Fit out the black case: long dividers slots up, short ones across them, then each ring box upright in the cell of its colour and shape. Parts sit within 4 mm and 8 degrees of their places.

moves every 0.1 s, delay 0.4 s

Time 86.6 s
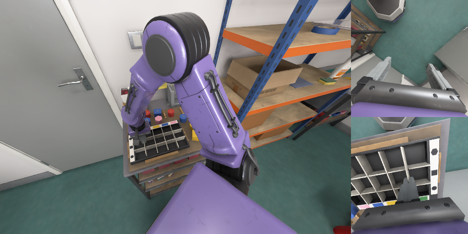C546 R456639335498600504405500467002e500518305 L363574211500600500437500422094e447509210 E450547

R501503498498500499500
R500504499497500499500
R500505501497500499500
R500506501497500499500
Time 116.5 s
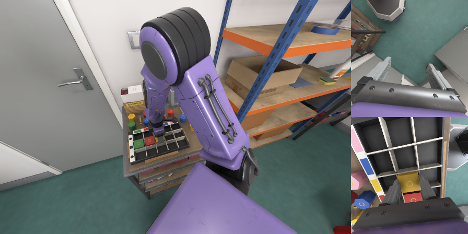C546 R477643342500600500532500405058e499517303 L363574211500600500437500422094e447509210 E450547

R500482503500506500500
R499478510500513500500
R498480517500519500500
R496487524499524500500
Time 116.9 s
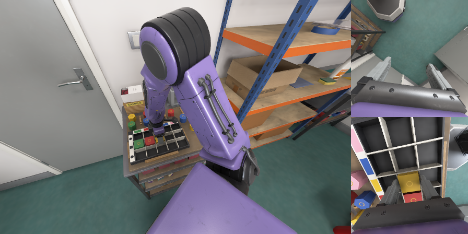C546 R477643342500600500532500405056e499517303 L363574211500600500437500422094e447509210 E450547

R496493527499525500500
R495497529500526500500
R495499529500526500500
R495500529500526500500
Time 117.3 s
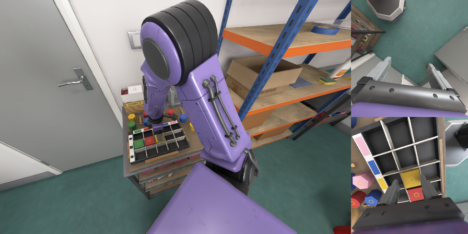C546 R476637345500600501522501402056e500515300 L363574211500600500437500422094e446509210 E450547

R496500530500526500500
R496500530500526500500
R496500530501526500500
R495500530501526500500e487516511
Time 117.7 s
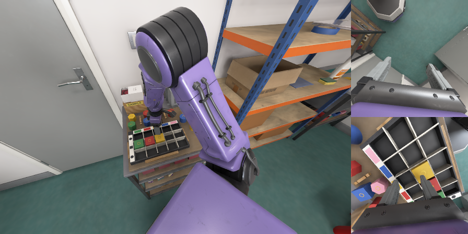C546 R475635353500600500493500400056e497518302 L363574211500600500437500422094e447509210 E450547

R495500530501526500500e487516511
R495500530500526500500e489517512
R495500530500525500500
R495500530500525500500
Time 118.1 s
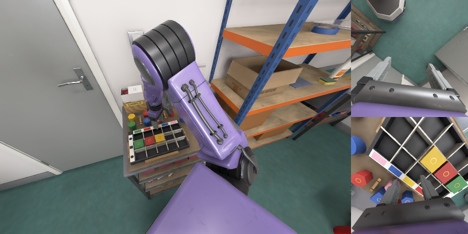C546 R473635362500600499468499405056e494522306 L363574211500600500437500422094e447509210 E450547

R496500530500526500500
R496500529501526500500
R496500529501526500500
R495500529501526500500
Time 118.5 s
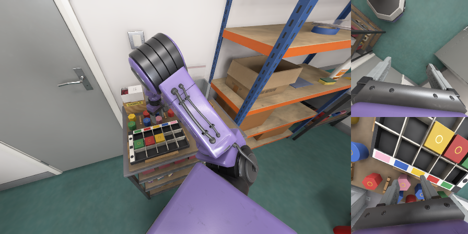C546 R472635372500600500442500419056e490528310 L363574211500600500437500422094e447509210 E450546

R495500530500526500500
R495501530500526501500
R496503529500525500500
R496506525501523500500
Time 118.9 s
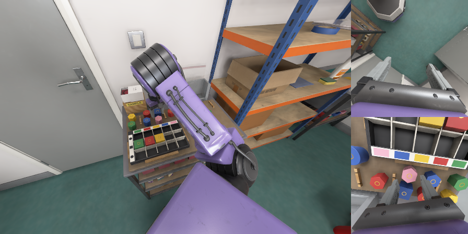C546 R470635382500600500419500441056e488533315 L363574211500600500437500422094e447509210 E450547

R497508520501520500500
R498508513501513500500
R499508507
hold
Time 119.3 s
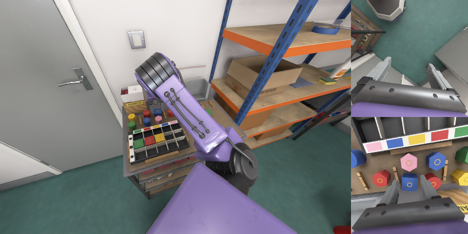C546 R468635392500600499406500467056e488539322 L363574211500600500437500422094e447509210 E450547

R500503500500501501500
hold
hold
R500500500500500500500
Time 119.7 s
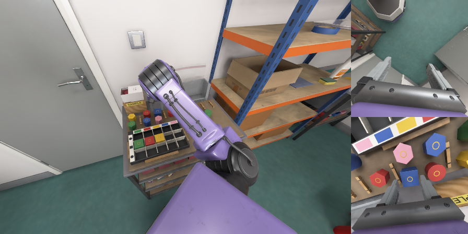C546 R467638397501600500401501484056e487544325 L363574211500600500437500422094e447509210 E450547

hold
hold
hold
R500505500
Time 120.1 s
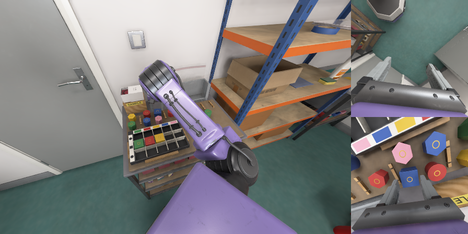C546 R467639397500600500401500485056e487545326 L363574211500600500437500422094e447509210 E450547

R500511499500501500500e495507501
R500515499
R499515500
R499511500
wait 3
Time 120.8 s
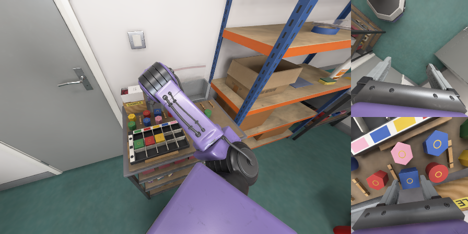C546 R467641397500600500401500486056e486546326 L363574211500600500437500422094e447509210 E450547

R500500500500500500489
hold
hold
hold
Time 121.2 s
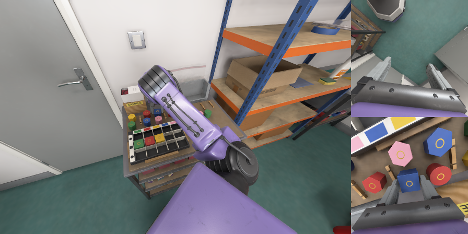C546 R467644397500600500401500486056e486548326 L363574211500600500437500422094e447509210 E450547

R500497500
R500485500500500500495
R501471499500499500500
R502463495500494500500
R505463490500488500500
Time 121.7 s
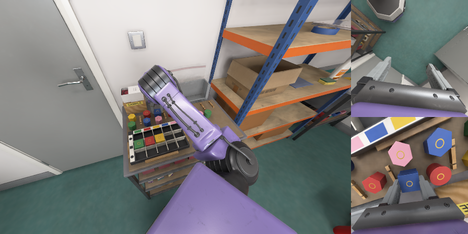C546 R467644397500600500401500486049e486548327 L363574211500600500437500422094e447509210 E450547

R507470485500482500500
R508478481500478499500
R510485478500476499500e504478481
R510490476500475499500e504479481
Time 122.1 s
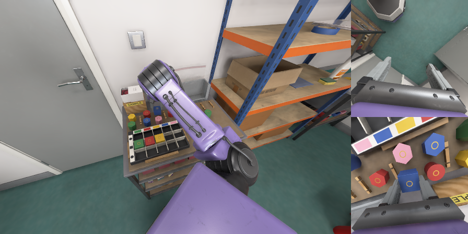C546 R467636396500600500401500483049e487544325 L363574211500600500437500422094e447509210 E450547

R511494474499474500500e505480482
R512496473499475500500
R512498473499475500500
R512499473500475500500
